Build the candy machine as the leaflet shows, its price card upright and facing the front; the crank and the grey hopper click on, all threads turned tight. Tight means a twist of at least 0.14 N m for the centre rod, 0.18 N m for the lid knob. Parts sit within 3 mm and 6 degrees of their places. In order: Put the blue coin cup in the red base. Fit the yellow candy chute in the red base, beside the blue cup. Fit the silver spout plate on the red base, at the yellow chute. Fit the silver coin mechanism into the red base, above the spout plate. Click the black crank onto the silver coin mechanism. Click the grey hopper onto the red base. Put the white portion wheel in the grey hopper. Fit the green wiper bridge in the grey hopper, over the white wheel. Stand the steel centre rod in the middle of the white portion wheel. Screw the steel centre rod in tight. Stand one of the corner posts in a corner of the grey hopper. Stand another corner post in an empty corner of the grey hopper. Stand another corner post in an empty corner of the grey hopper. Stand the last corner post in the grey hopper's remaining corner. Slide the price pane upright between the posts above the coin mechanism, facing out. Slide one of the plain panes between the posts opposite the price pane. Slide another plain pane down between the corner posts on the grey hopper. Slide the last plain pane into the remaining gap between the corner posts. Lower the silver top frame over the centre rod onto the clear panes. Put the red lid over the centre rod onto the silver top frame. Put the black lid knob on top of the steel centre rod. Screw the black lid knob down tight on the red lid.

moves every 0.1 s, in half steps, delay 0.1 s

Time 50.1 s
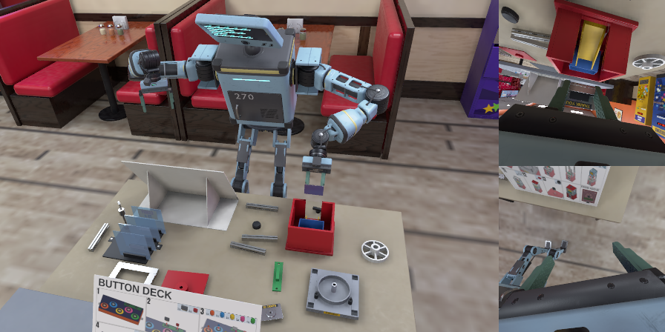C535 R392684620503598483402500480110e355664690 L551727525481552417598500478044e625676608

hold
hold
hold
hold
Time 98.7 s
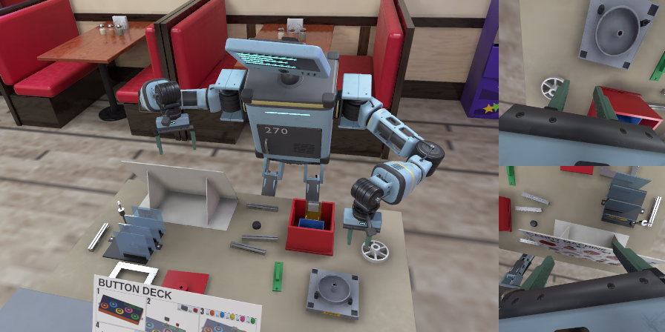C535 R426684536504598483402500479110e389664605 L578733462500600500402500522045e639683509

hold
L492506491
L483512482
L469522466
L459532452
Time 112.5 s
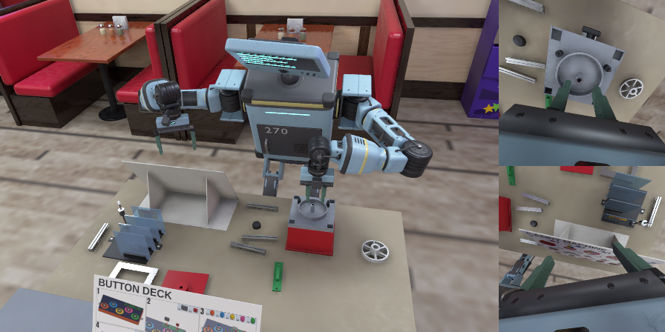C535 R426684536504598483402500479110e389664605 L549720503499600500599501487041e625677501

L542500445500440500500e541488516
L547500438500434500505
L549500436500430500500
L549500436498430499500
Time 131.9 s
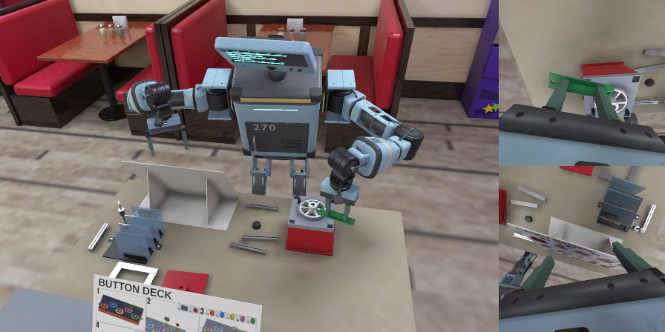C535 R418684535505598483405500469110e374664600 L562715479499600501412499548049e624673523

B486463530
B486462531
B486462531
B486462531
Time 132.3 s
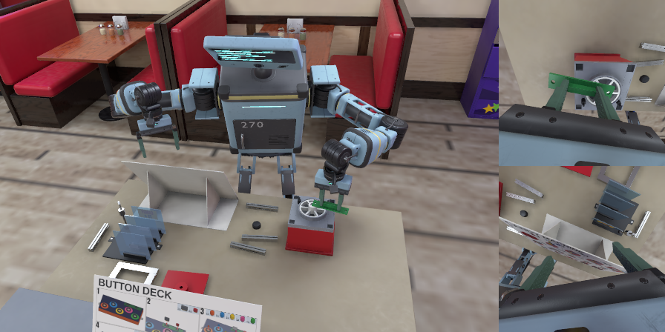C535 R411684534507598484408500461110e361664595 L559715491499600501408499540049e616673540

B486464529
B487465528
B488468526
B489471524
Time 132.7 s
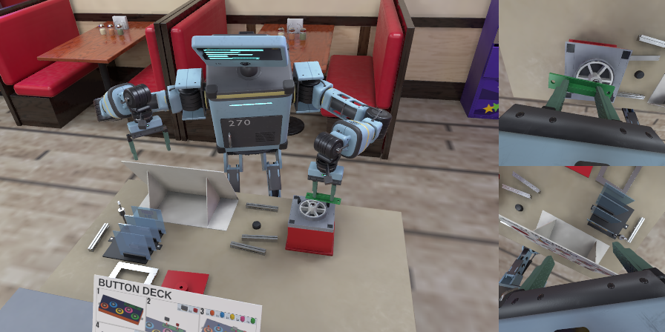C535 R403684532508598484412500453110e348664588 L555715502499600500405499531049e608673556

B490474521
B491478518
B493482515
B495486511
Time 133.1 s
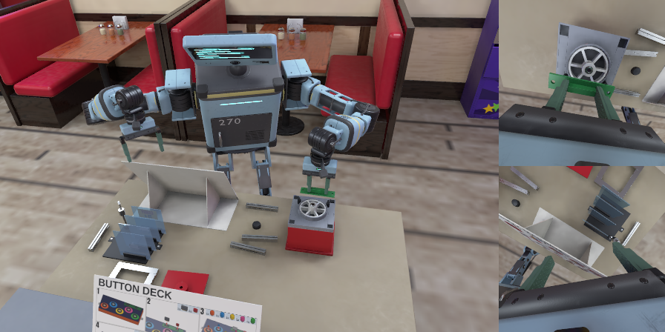C535 R398684530509598485415500447110e340664582 L551715510499600500403499525049e601673568

B496491507
hold
hold
hold
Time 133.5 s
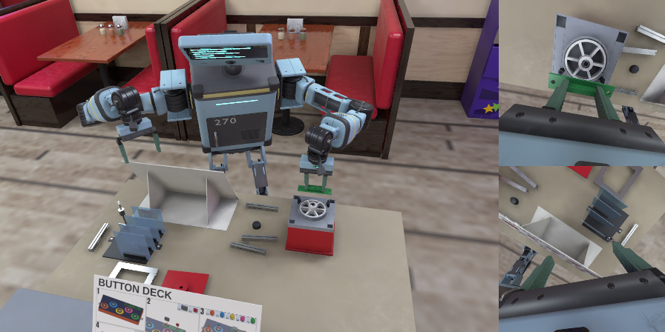C535 R396684529510598485416500445110e336664580 L550715513500600501403499523049e598673572

hold
hold
hold
hold
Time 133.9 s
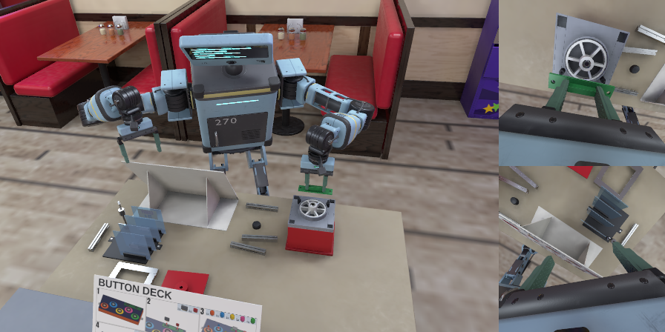C535 R396684529510598485416500445110e337664581 L550715513499600501403499523049e598673572

hold
L500506500
L499512502
L501518503500498500500
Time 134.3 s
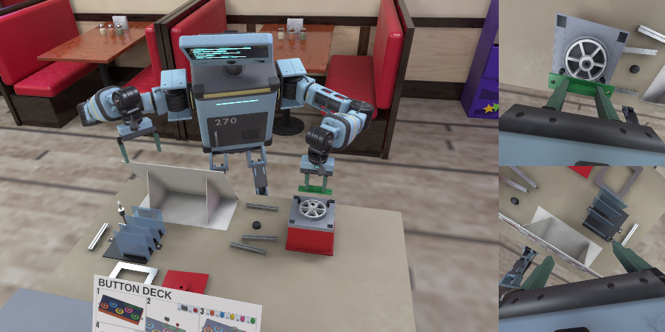C535 R396684529510598485416500445110e337664581 L550716513499600501403499523049e598674572

L501520503
L501520503
L499514502
L500508500
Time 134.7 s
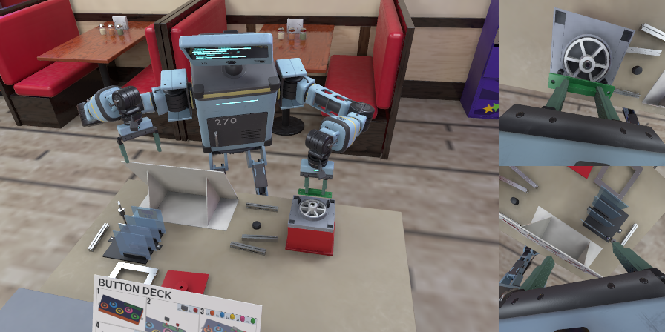C535 R396684529510598485416500445110e337664581 L550720514499600501402499522049e598675573

hold
hold
hold
L500504500
L498508499
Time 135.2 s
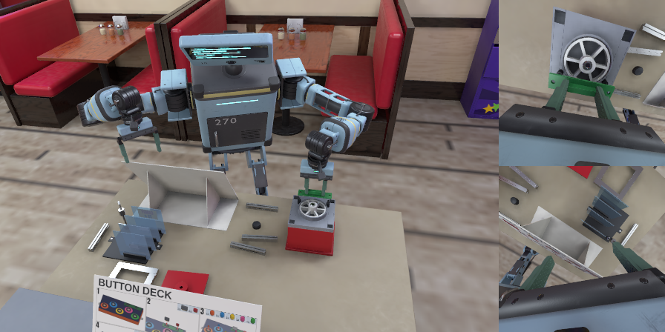C535 R396684529510598485416500445110e337664581 L550720514499600500402499522049e598676573

L496514499
L496518499498498499500
L498518499
L498514499
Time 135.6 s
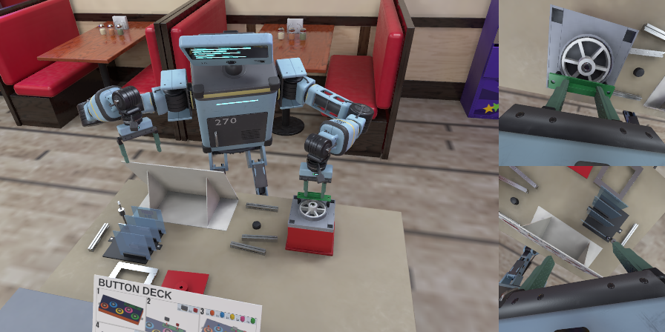C535 R396684529510598485416500445110e337664581 L549724513500600500402500521049e598677573

L500512500
L500512500
L500512500
L500512500
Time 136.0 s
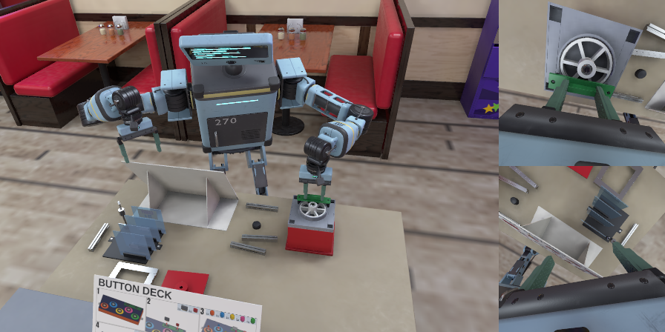C535 R396684529510598485416500445110e337664581 L549726513500600500402500521049e598679573

L500510500
L500506500
hold
hold
L500502500499500502513
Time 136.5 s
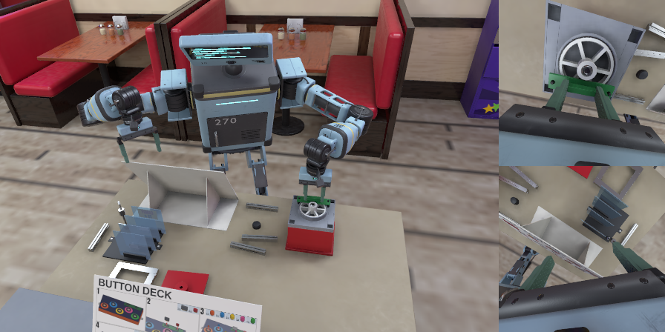C535 R396684529510598485416500445110e337664581 L549728513500600500402500521049e598680573

hold
hold
hold
L500496500
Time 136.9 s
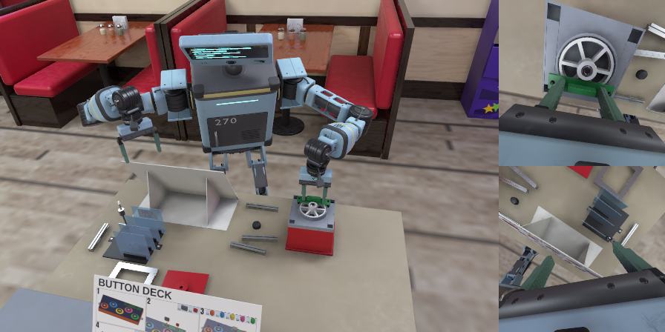C535 R396684529510598485416500445110e337664581 L549728513499600499402499521062e598680573

L500486500
L500474500
L500460500
L500458500
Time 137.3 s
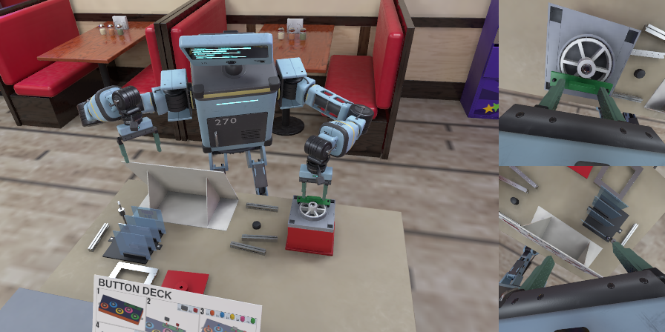C535 R396684529510598485416500445110e337664581 L549723513499600499402499521062e598678573

L500468500
L500482500
L500492500
hold
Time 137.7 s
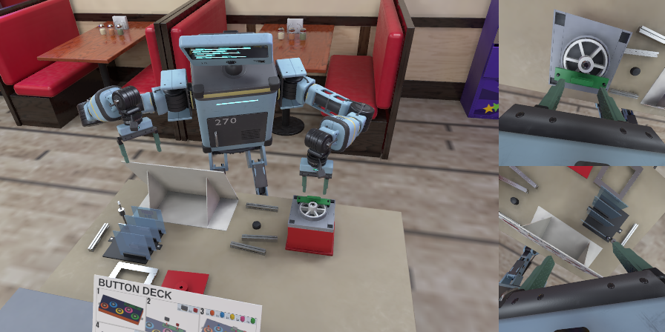C535 R396684529510598485416500445110e337664581 L549718513499600499402499521062e598676573

hold
R488502498499492502481 L506494508
R475506494501484504463 L511486517498502499500
R457516490502472505500 L521476530496502501500e528484529
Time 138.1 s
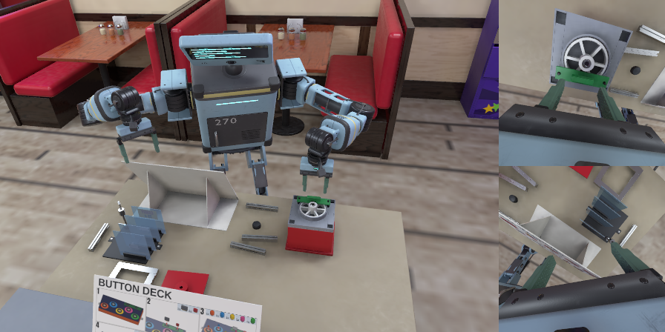C535 R395684529509598485419499442097e336664581 L550717515499600499402499521062e599676573

R443530487504460508464 L529466544496502501500
R431548485502450511500 L538456555495502502500
R427564484502442511483 L543448561493504502500
R431578485505438510500 L546448564493504502500
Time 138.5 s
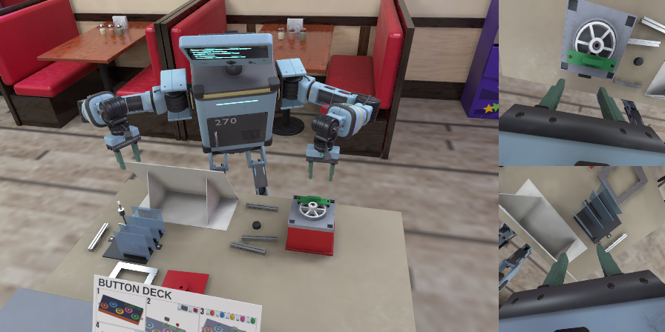C535 R382692526507599490441496419047e334664588 L557709524498600495403499523062e606672582

R437586487505438510500 L546448564495504502500
R443592487505438510500 L548446565495502502500
R451592488504440508500 L546446564493502502500
R461584491504446508500 L546448564494504500500
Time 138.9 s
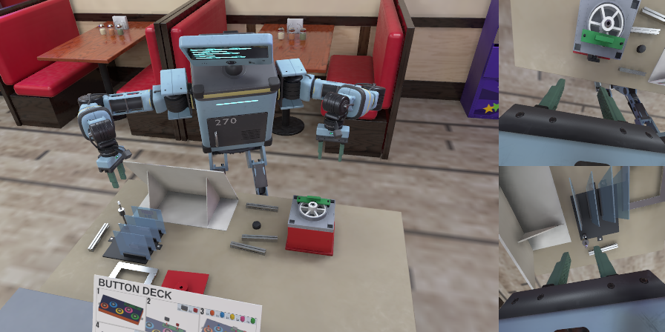C535 R369712523503600497483497401044e332664594 L567698538497599489403499525062e616668598

R468574493504454506500 L546448564496504501500
R479554495503466503500 L541452558495502502500
R486534497501478503500 L534460548495502502500
R492516497 L524472534
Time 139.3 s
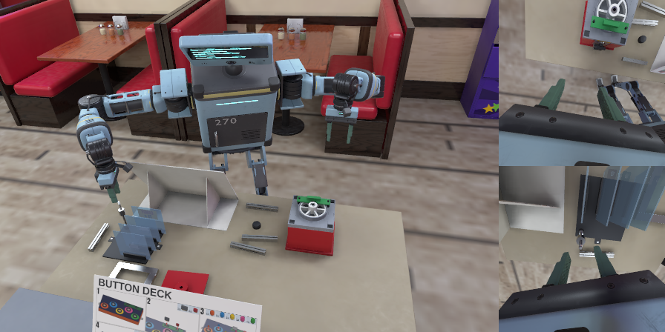C535 R362726522501600500514500401044e333665593 L576687552495599484404500528062e621664615

R498506499499496502500 L516484522500502500500
L508492509
L503498503500500500500
L500500500
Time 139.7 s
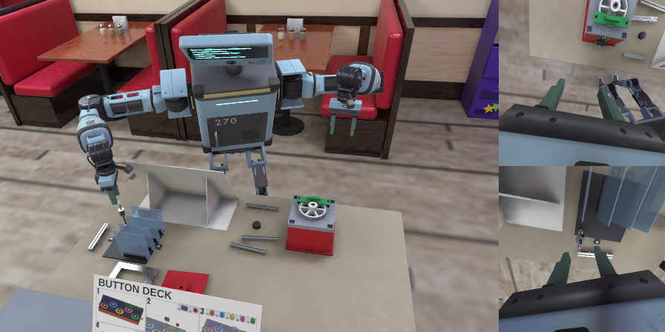C535 R362727522500600500517500401044e333666593 L579684556495599484404500529062e622663622

hold
hold
R504506501
R508516503
R509528505
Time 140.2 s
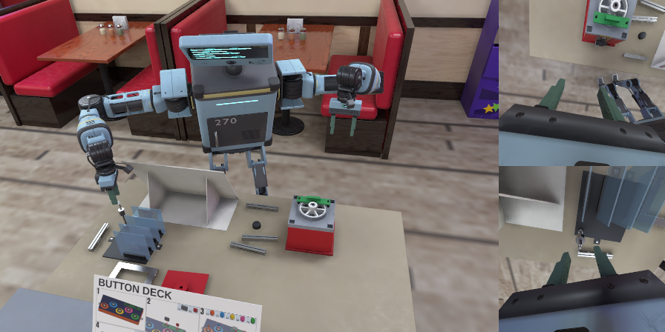C535 R362727522500600500517500401044e333666593 L579684556495599484404500529062e622663622

R508536503501502498500
R506540502
R502542501
R500542500
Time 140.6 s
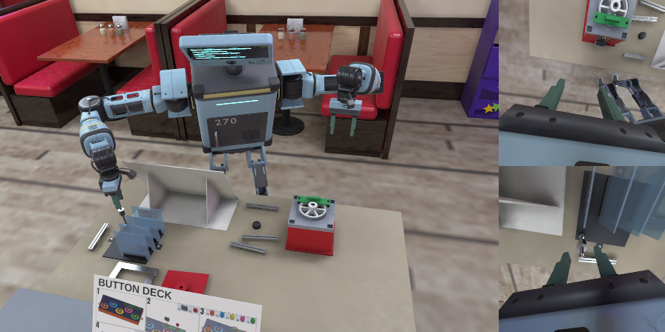C535 R364734522500600500516500401044e333667592 L579684556495599484404500529062e622663622

R500542500
R500540500
R500536500
R500526500
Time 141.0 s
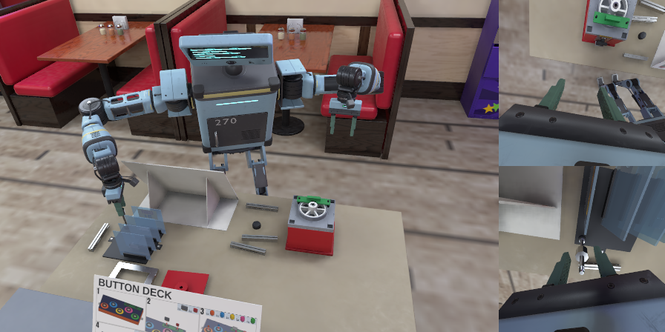C535 R364744522500600500516500401044e333669591 L579684556495599484404500529062e622663622

R500518500
R500508500
hold
hold
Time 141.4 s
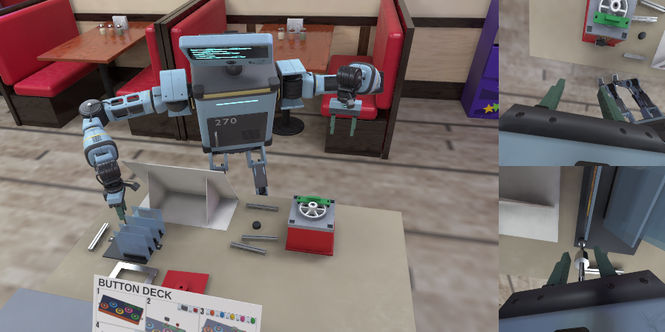C535 R364748522500600500516500401044e333670590 L579684556495599484404500529062e622663622

R500500500500500500460
R500500500500500500460
R500500500500500500460
R500500500500500500470
hold
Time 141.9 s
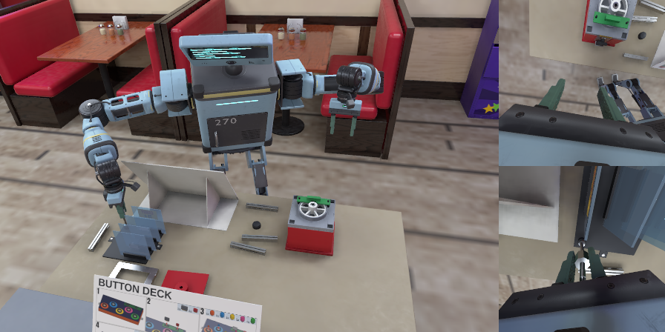C535 R364748522500600500516500401023e333670590 L579684556495599484404500529062e622663622

hold
R500496500
R500490500
R500480500
R500470500
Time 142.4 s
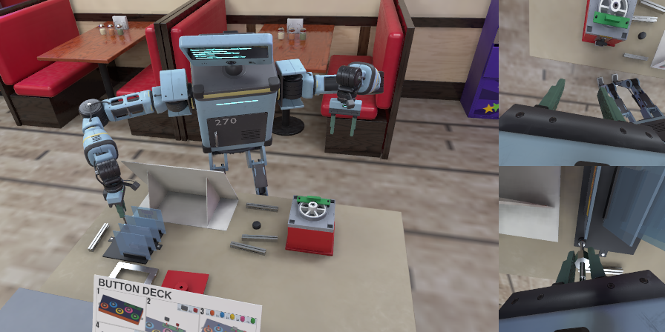C535 R364747523500600500516500401023e333670590 L579684556495599484404500529062e622663622

R500468500
R500474500
R500484500
hold
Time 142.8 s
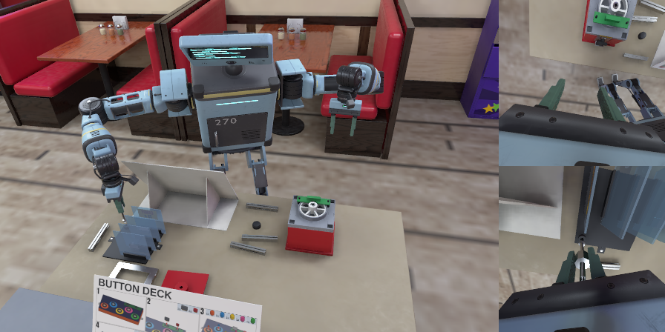C535 R364741523500600500516500401023e333668592 L579684556495599484404500529062e622663622

hold
hold
R500488500
R500472500
R500448500
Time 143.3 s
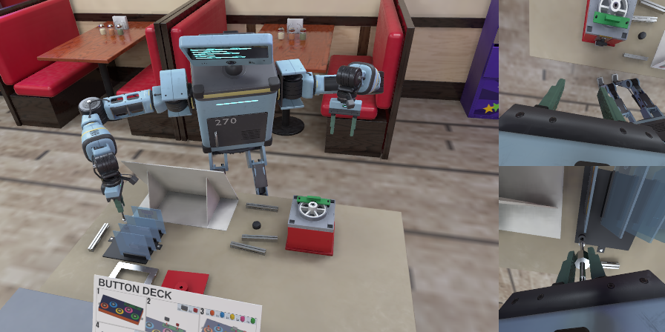C535 R364739522500600500516500401023e333668592 L579684556495599484404500529062e622663622

R500430500
R500412500
R504400499500498500500
R517406499500490500500
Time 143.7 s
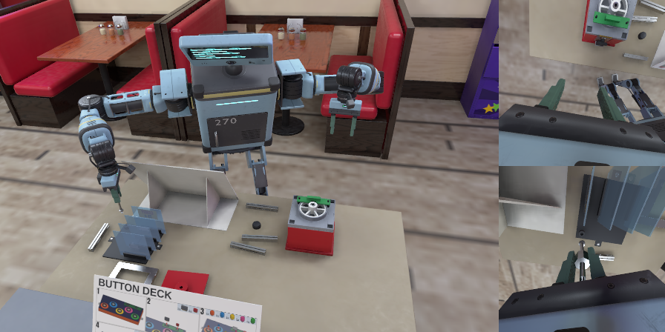C535 R364725522500600500516500401023e333665593 L579684556495599484404500529062e622663622

R533420496500480500500
R555442493502468501500
R575464490502456501500e514514446
R591482487500446500500e524516434
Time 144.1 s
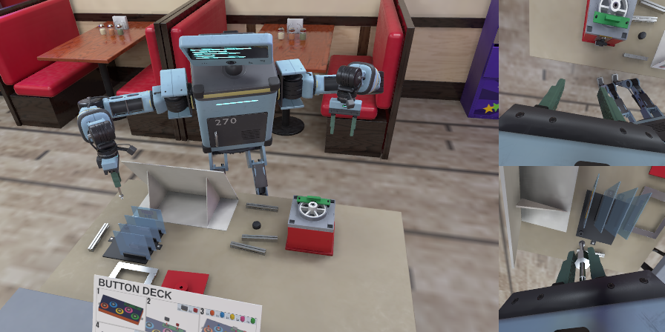C535 R371708522500600500530500405023e334667588 L579684556495599484404500529062e622663622

R602492486500440500500e531522426
R606502487500438500500
R606500487500436500500
R606500487501438498500
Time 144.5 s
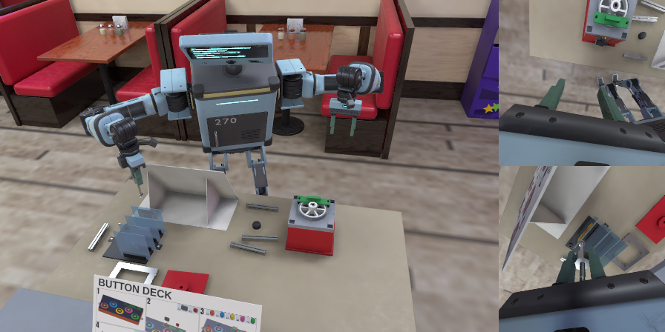C535 R392705519500600500568500426023e340671573 L579684556495599484404500529062e622662622

R608500488501438498500e556500424
R608500486501438498500e556480428
R606500485498438499500e561482432
R606500487501436498500e569482433
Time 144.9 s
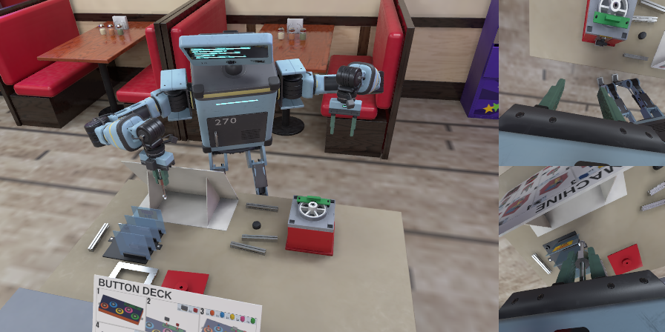C535 R415705516500600500594500465023e352672556 L579684556495599484404500529062e622662622

R603500489501438498500e574484438
R594500490501446498500e571486448
R582498490499454497500e560478459
R557500494498466499500e543482472
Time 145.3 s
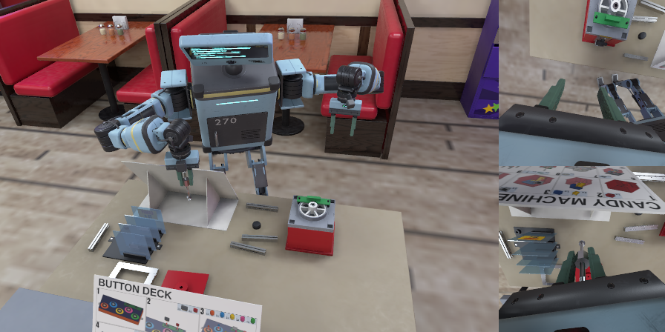C535 R437705513500600501600500510023e368668543 L579684556495599484404500529062e622662622

R535498495498478499500
R516498497
R504500499
R500500500500500500500
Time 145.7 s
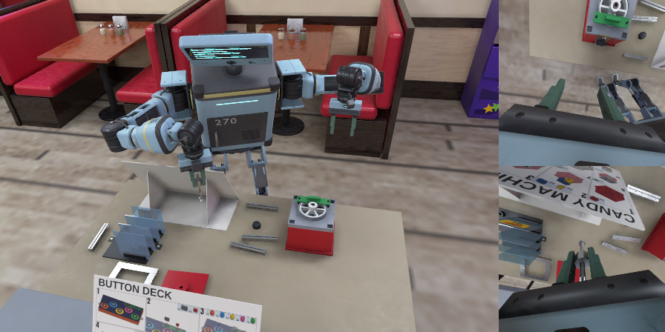C535 R446705512500600500596500528023e375666538 L579684556495599484404500529062e622663622

hold
B500500501
B502502509
B506505523
B510508540
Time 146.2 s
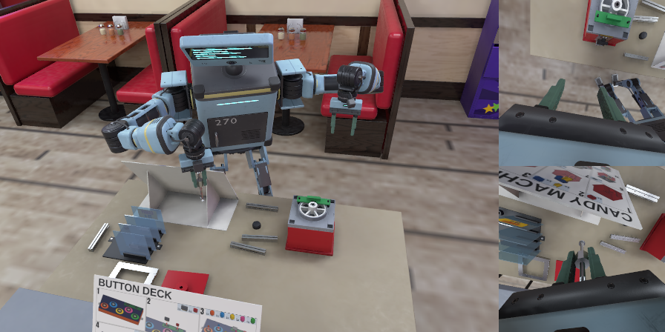C535 R448705512501600500596499529023e376666537 L581684557495599483404500527062e622663623

B513510554
B515512564
B516513569
B515513568
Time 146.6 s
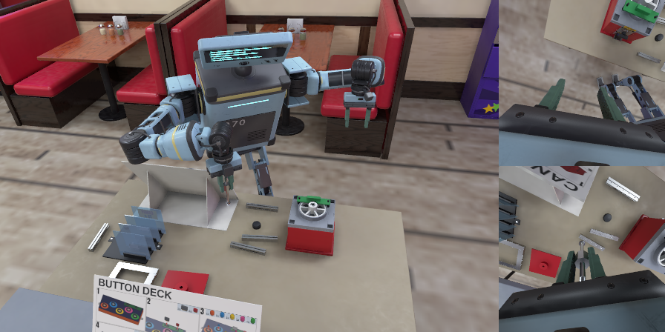C535 R475705504500600500589500545023e397666519 L598684571498599483401500511062e627663641

B514512563
B512510554
B510508541
B506505525
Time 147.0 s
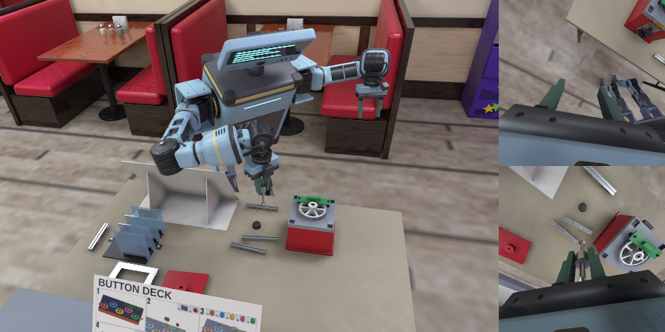C535 R507705502500600500579500561023e431666499 L615684591501598483400500491062e630663668

hold
hold
hold
hold
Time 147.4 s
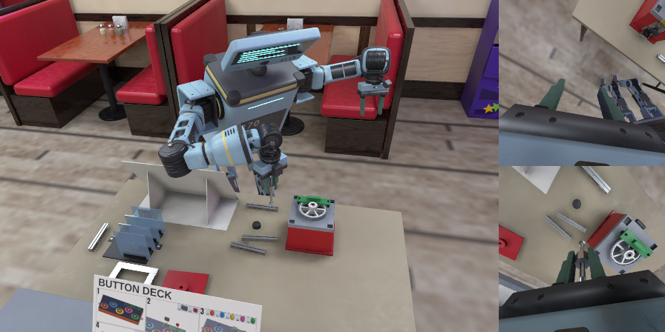C535 R509705502500600500578500562023e434666498 L616684593502599483400500490062e630663670

hold
hold
hold
R508492501
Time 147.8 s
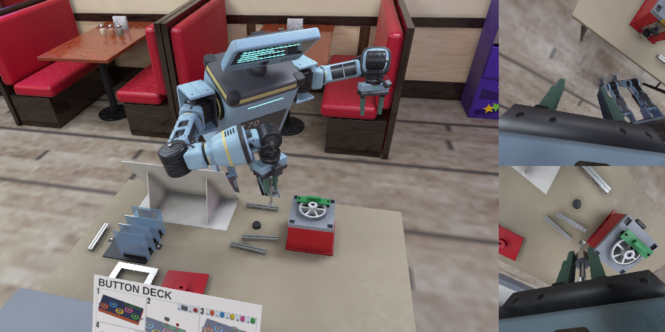C535 R510705502500600500578500562023e433666498 L616684593502599483401500490062e630663670

R520482503
R539472505e539478498
R555466506500498500500e555462500
R573468508e571458503
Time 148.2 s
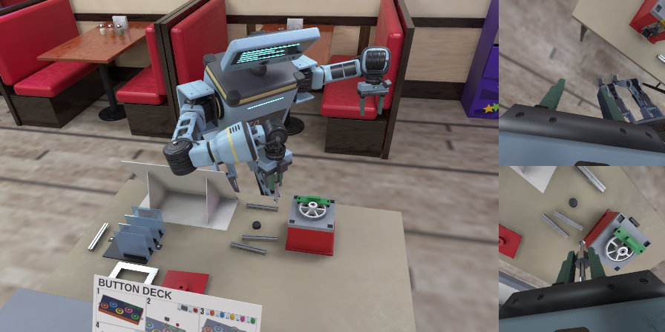C535 R515701502500600500578500562023e438664498 L616684593502599483401500490062e630663670

R586478508
R594494509
R592514510501498498500
R580528508
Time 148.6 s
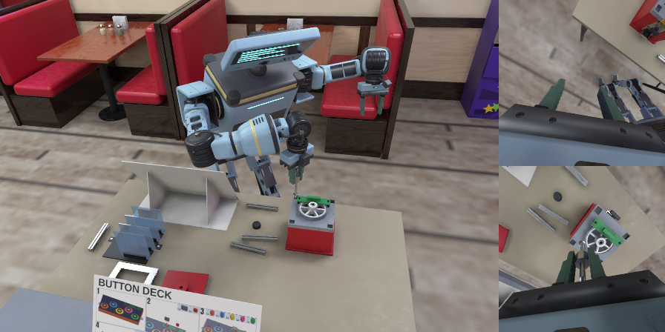C535 R534698504500600501578500563023e456658499 L616684593502599483401500490062e630663670

R564532505
R545530505
R527522503498498499500
R512512502
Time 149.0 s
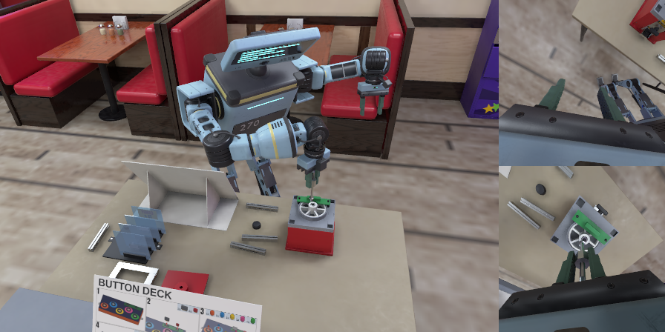C535 R546704505500600501577499564023e469661503 L616684593502599483401500490062e630663670

hold
hold
hold
R500502500
R500506500
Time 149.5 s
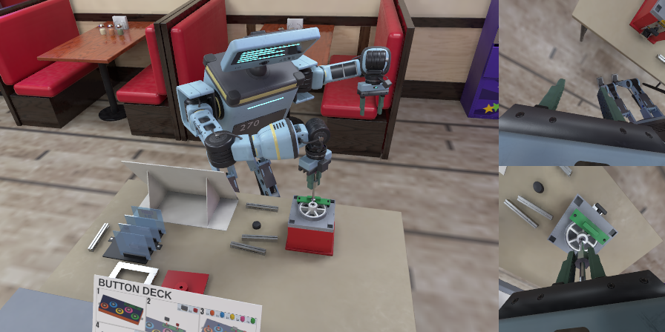C535 R547705505500600500577499564023e470662503 L616684593502599483401500490062e630663670

R499512502
R499514502
R500512500
R500508500e496498499
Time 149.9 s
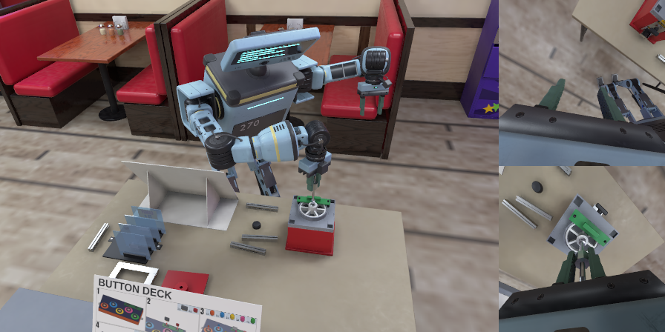C535 R547708506500600500577500564023e470663503 L616684593502599483401500490062e630663670

R500510500
R500510500
R500508500
R500506500
